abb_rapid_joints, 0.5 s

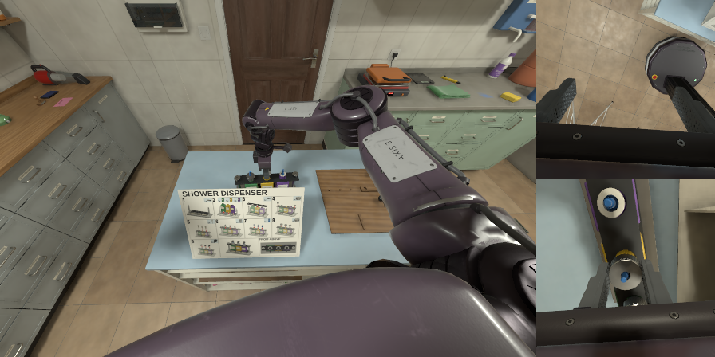R joints 92 15 -119 58 -70 15 -116, 596 -163 166, -2 -6 -100, -95 32 0, 35. L joints 17 137 -17 112 -76 43 103, 326 484 457, 0 0 -100, 0 -100 0, 110. Torso joints 909. Base. Head -17 52. Camera 127 -20 753, 59 -19 -79, -30 -95 0
T_ROB_R: MoveAbsJ [92.3,14.9,-119.2,57.8,-69.6,15.1,-116.4], vmax, fine, tool0;
T_ROB_R: g_MoveTo 34.5;
T_ROB_L: MoveAbsJ [16.8,136.8,-17.0,111.8,-75.7,42.8,103.1], vmax, fine, tool0;
T_ROB_L: g_MoveTo 110.0;
Set_torso [908.6];
Set_base [0.0,0.0,0.0];
Set_head [-17.4,51.9];

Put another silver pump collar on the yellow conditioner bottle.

T_ROB_R: MoveAbsJ [94.4,14.7,-123.7,60.4,-65.5,16.6,-134.2], vmax, fine, tool0;
T_ROB_R: g_MoveTo 0.0;
T_ROB_L: MoveAbsJ [16.7,136.8,-16.9,111.7,-75.7,42.9,103.1], vmax, fine, tool0;
Set_base [0.1,-0.1,0.0];
Set_head [-17.3,51.9];
